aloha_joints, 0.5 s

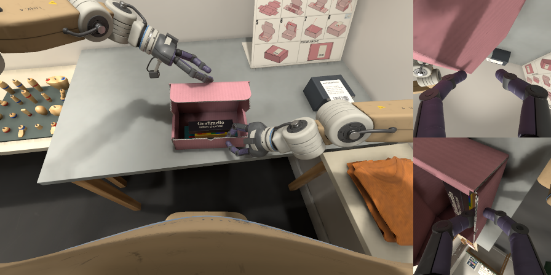R joints 71 39 -104 121 -25 -37 -53, 367 -71 61, 39 55 -74, -85 -10 -52, 0, tips 0 -8 146, 0 8 147. L joints 92 17 -111 60 -18 51 0, 495 -1 213, -12 -86 -50, 94 5 -33, 44, tips 0 29 146, 0 -32 147. Torso joints 515. Base. Head 0 60. Camera 88 0 567, 50 0 -87, 0 -100 0
[1.612, 0.296, -1.931, 1.045, -0.312, 0.898, 0.006, 0.35, 0.000, 0.029, 0.146, 0.000, -0.032, 0.147, 1.235, 0.686, -1.814, 2.114, -0.441, -0.639, -0.920, 0.00, 0.000, -0.008, 0.146, 0.000, 0.008, 0.147, 0.515, 0.000, 0.000, 0.000, 0.000, 1.046]

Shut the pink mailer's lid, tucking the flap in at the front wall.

[1.592, 0.281, -1.939, 1.014, -0.304, 0.904, -0.007, 0.28, 0.000, 0.029, 0.146, 0.000, -0.019, 0.145, 1.233, 0.688, -1.814, 2.115, -0.435, -0.642, -0.928, 0.00, 0.000, 0.008, 0.137, 0.000, -0.016, 0.133, 0.515, 0.000, 0.000, 0.000, 0.000, 1.044]
